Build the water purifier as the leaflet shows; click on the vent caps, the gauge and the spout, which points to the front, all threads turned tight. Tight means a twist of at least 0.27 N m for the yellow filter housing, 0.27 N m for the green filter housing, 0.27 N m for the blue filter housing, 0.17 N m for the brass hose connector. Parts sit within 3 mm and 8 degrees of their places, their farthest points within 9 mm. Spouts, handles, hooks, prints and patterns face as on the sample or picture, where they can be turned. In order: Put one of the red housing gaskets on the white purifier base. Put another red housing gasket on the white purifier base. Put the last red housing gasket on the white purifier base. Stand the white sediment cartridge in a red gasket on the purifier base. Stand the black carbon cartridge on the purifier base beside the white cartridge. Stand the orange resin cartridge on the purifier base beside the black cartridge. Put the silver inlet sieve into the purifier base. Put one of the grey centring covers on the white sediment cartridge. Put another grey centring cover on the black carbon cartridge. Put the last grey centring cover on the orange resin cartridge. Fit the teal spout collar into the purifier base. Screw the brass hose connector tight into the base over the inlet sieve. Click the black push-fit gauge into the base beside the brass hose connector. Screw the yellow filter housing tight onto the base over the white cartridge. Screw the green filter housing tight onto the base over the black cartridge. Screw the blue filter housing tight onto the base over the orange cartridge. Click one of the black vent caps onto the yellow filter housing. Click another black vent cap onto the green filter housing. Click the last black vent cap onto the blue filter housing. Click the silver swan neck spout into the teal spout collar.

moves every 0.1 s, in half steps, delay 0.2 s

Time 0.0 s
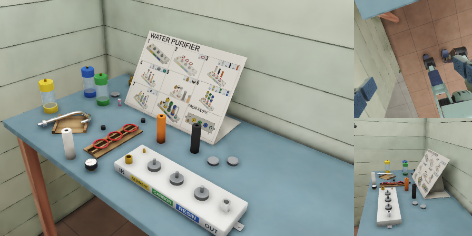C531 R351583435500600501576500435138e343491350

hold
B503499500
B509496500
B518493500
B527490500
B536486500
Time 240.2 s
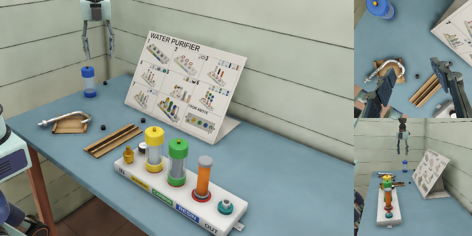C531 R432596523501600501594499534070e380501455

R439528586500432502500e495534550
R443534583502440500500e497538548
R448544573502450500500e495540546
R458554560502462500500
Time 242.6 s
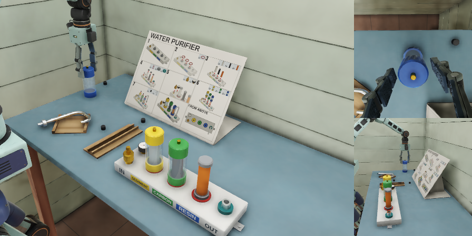C531 R410627553500600502539498592070e379520479

hold
hold
hold
hold
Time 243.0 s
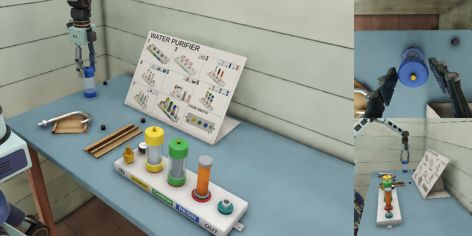C531 R410627553500600502539498592059e379520479

hold
hold
hold
R502482498
R505460494e495486487
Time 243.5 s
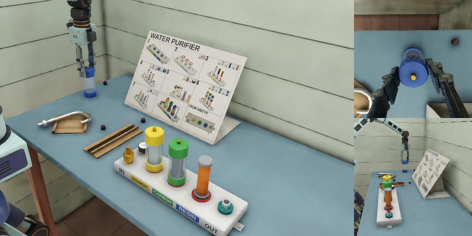C531 R410627553500600502539498592051e379520479

R516440480500502500500e498474476
R528434463e506462462
R544440442500502500500e513454453
R554448427500504502500e517452448
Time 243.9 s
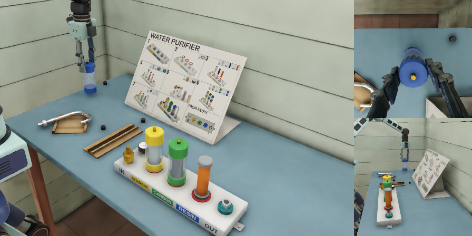C531 R413618550500600502540498592051e379515473

R559456420498504502500
R561464418498504500500
R563466416498506498500
R563468416498506500500
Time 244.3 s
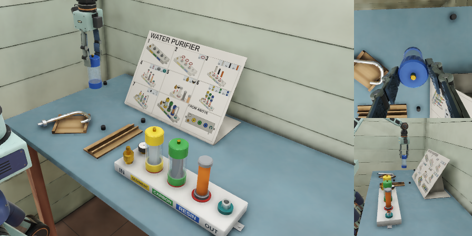C531 R425607534500600502542499591051e383504461

R563470416498506500500
R563472416498506500500
R563472418498506500500e512482459
R563472418498506500500e510484463
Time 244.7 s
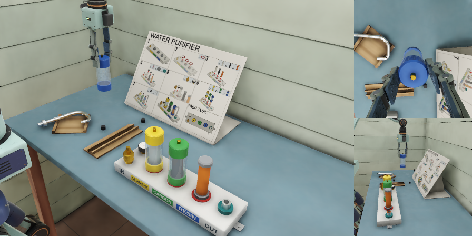C531 R437601517500600502546498589051e386499452

R563472416500506500500e512486463
R565472414500506500500
R563472418498506500500
R563472418498508500500
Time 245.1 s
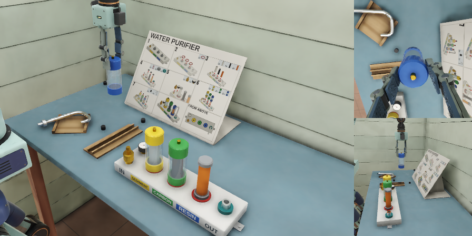C531 R452594496500600502551498586051e390495440

R563472416498508498500
R563472416500506498500
R563472418500506500500
R565474416498508500500
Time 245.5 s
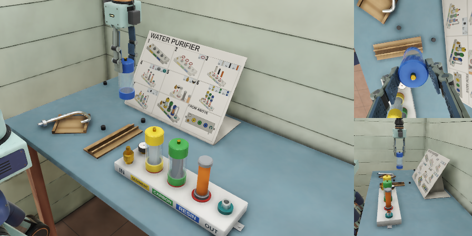C531 R466588478500600502555498583051e393493434

R565476416498508500500
R565476414498508500500
R563476416500506498500e529508509
R563478416500506498500
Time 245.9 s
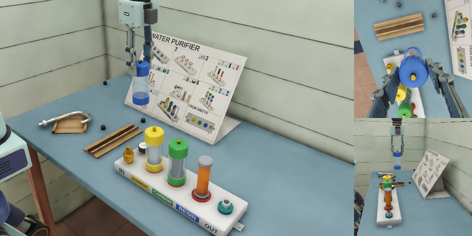C531 R478583461500600501559499581051e397493433

R563478416498506500500
R565482416498506500500
R565486416500506498500
R565488414500506498500
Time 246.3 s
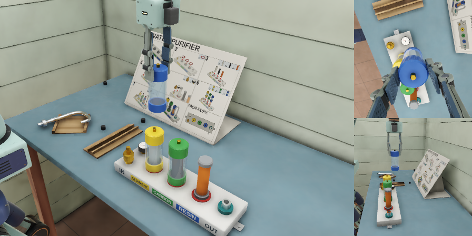C531 R494577440500600501563499577051e408497435

R565492412498506498500
R565498414e569534493
R565504414500504498500
R563514418
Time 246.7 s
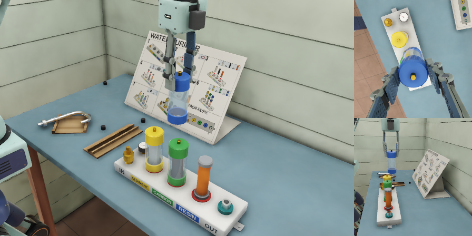C531 R508575421501600501567499575051e423503433

R552530429500504500500
R542542444
R523544470
R507536491498500498500
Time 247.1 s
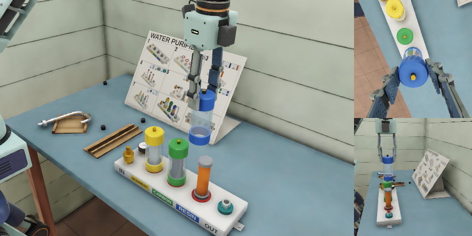C531 R519578405500600501568499573051e435510429

R500518500
hold
hold
hold
